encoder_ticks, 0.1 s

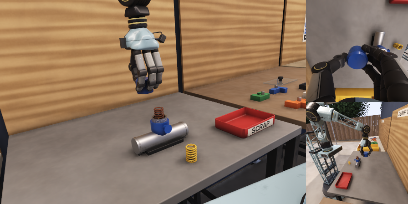R joints 45 42 64 102 -42 64 -156, 704 -11 178, -1 0 -100, -99 -16 1, 50, tips 0 -37 175, 30 21 178, 0 36 178, -30 18 177. Torso joints 495. Camera 28 210 329, 90 -33 -30, -37 -93 -9
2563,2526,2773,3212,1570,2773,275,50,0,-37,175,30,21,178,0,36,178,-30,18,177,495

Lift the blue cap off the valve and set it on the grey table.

2520,2567,2739,3159,1544,2775,273,35,0,-8,165,30,6,172,0,14,172,-30,9,174,495
